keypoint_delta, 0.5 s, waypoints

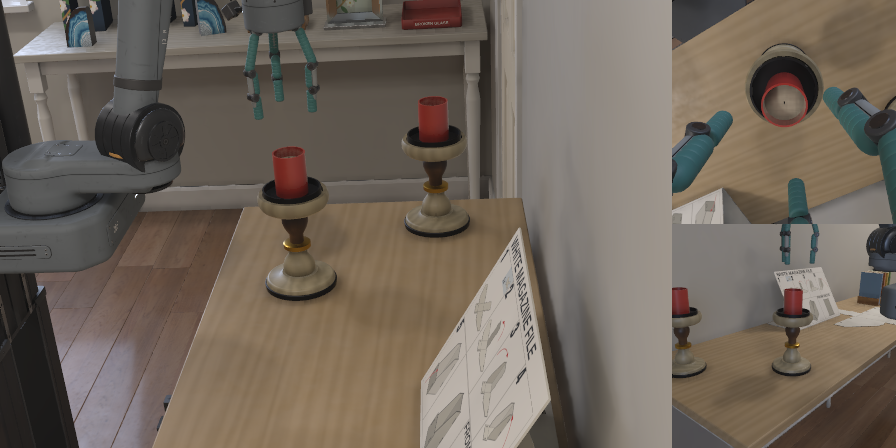R -134 580 1713, 1 100 0, -18 0 98, 90. Base. Camera 931, -3 43 90, 100 7 0

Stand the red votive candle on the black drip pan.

done
